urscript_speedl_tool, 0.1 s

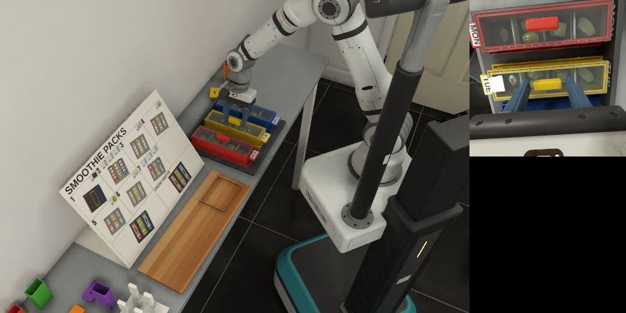R 1 1076 1104, -8 98 -16, -89 0 45, 57. Base. Camera 2003, 0 75 66, 100 0 0

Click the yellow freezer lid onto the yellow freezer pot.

speedl(in_tool([0.030, -0.010, -0.156, -0.01, -0.14, 0.00]), a=5)
rq_move(123)
set_base([0.000, 0.000, 0.00])
